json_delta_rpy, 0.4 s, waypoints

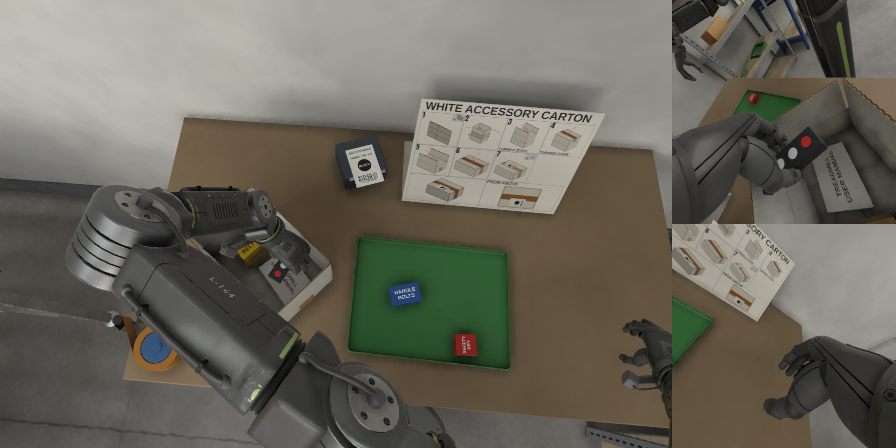R 523 -138 229, 4 1 -100, 94 34 4, 41, tips 13 12 105, 18 67 105, 3 66 105, -10 66 103, -23 68 92. L 188 482 195, -3 16 -99, -14 98 16, 26, tips 13 -19 104, 18 -58 105, 4 -58 105, -10 -58 102, -23 -54 91. Base. Camera 109 259 1066, 23 22 -95, 68 -73 0

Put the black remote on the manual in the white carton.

{"right": {"position": {"x": 0.7, "y": -0.7, "z": -0.5}, "rotation": {"roll": -0.2, "pitch": 0.3, "yaw": 0.0}, "grip": 0.52, "thumb": {"thumb_x": 0.1, "thumb_y": 0.0, "thumb_z": 0.0}, "index": {"index_x": 0.0, "index_y": -0.1, "index_z": 0.0}, "middle": {"middle_x": 0.0, "middle_y": 1.2, "middle_z": -0.6}, "ring": {"ring_x": 0.0, "ring_y": -0.1, "ring_z": 0.0}, "little": {"little_x": -0.1, "little_y": 0.0, "little_z": 0.0}}, "left": {"position": {"x": 0.0, "y": 0.0, "z": -120.0}, "rotation": {"roll": 0.4, "pitch": -0.1, "yaw": -0.1}, "grip": 0.13, "thumb": {"thumb_x": 1.9, "thumb_y": -28.0, "thumb_z": -10.1}, "index": {"index_x": -1.2, "index_y": 16.7, "index_z": -5.5}, "middle": {"middle_x": 0.1, "middle_y": 8.4, "middle_z": -2.8}, "ring": {"ring_x": 0.2, "ring_y": 4.5, "ring_z": -1.1}, "little": {"little_x": 0.1, "little_y": -0.8, "little_z": 0.0}}, "base": {"forward": 0.0, "left": -0.2, "turn_left": 0.0}}
